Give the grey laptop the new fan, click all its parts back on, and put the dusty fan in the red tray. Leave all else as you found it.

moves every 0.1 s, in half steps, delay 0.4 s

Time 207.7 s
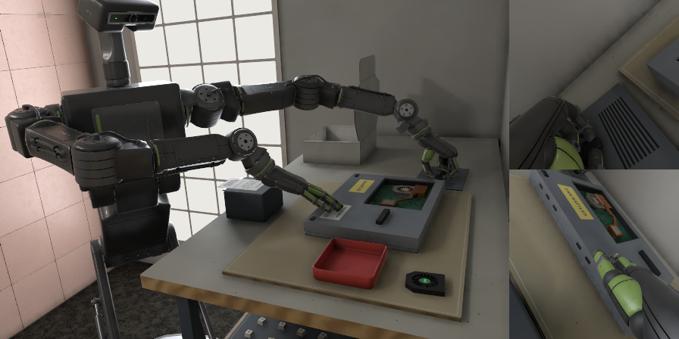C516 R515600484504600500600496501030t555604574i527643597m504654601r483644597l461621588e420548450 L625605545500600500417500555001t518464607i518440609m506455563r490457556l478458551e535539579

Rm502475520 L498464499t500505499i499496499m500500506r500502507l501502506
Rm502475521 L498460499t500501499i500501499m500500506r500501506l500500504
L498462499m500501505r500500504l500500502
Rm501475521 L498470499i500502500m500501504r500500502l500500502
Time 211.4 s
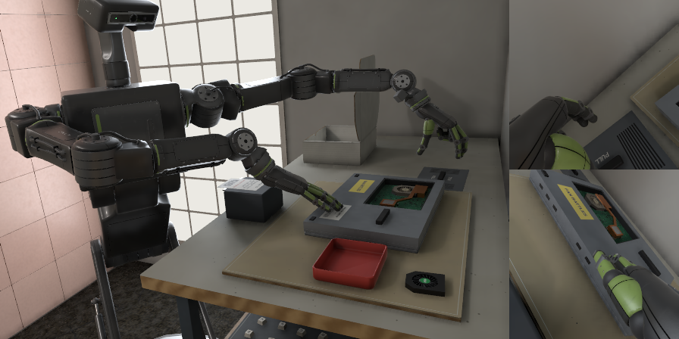C516 R515600484505600500600495501030t555604574i527643597m504654602r483644597l460621588e420548450 L623583543500600500417500555088t515506624i523404626m506401625r490460566l478461559e533532583

L429498428t500492499i500504500m500505500
L428498425t500496500i500501500m500502500
L429498428499498502500t501483498i500510499m500507498r500499499l501500499
L429500428499496502500t500496500i500501500m500502500r500499500l501500500
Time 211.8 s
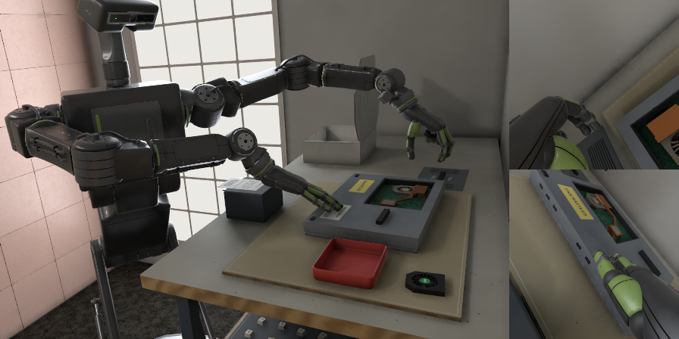C516 R515600484504600500600496501030t555604574i527643597m504654602r483644597l460621588e420548450 L608580527500600500416500554056t515490625i523421625m506418625r490460566l478461559e529525588

L429500428500496500500t501484497i500508499m500509498r500500499
Rm502474521 L429498428t499503501i500496501m500498501r500500501
L433496429500498500500
L439500437
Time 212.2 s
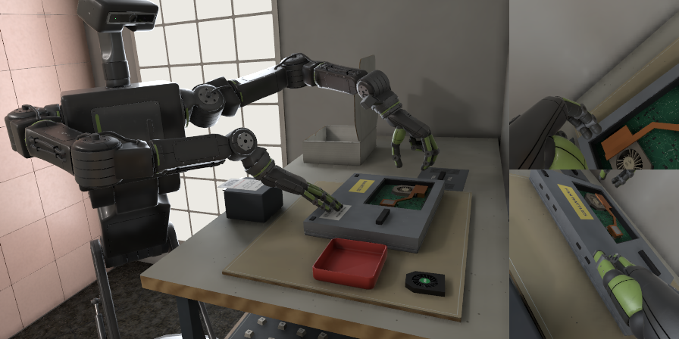C516 R515600484504600500600496501030t555604574i527643597m505654602r483644597l460621588e420548450 L593580512500600500414500552040t516481624i523427625m506425624r490460565l479461559e529523588

L452512451499498502500
L466522465
L480526482
Rm501474521 L491522493
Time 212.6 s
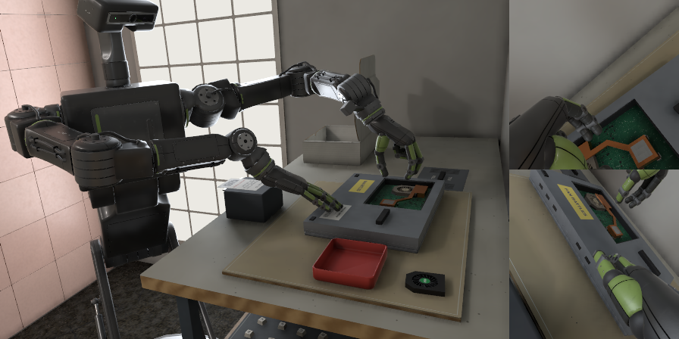C516 R515600484505600500600495501030t555604574i527643597m505654602r483644597l460621588e420548450 L580580498501600500413500550038t515479624i523425626m506425625r490460566l479461559e533530582

L498512499
hold
Rm501474520l500499500
hold
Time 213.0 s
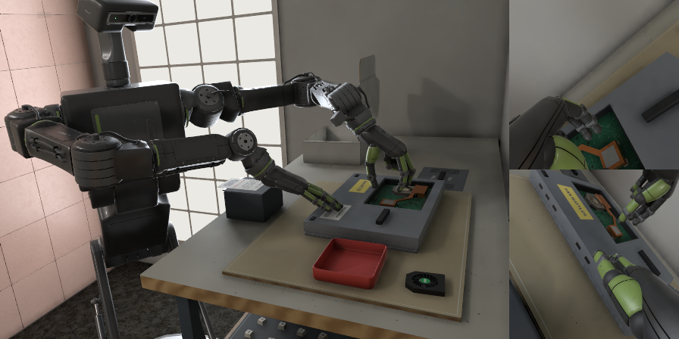C516 R515600483505600500600495501030t555604574i527643597m505654602r483644597l460621588e420548450 L572585490500600500413500549043t515482625i523424626m506424625r490460566l479461559e536538577

hold
Rl499504495
L500496500
hold
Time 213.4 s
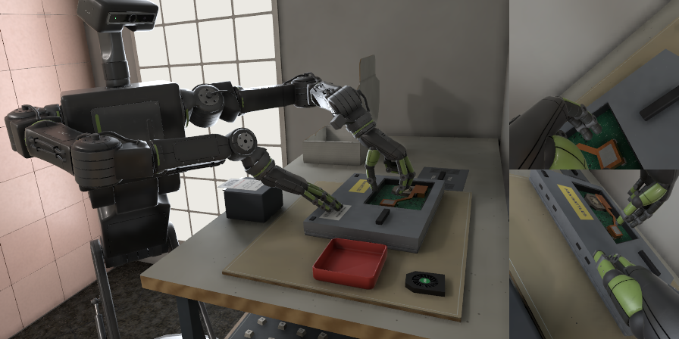C516 R515600484505600500600495501029t555604574i527643597m504653602r483644597l461620589e420548450 L572586490500600500413500549043t515482625i523424626m506424625r490460566l479461559e536538577

hold
Rm501475520 L500510500
L500522500
L498526501
L498526501
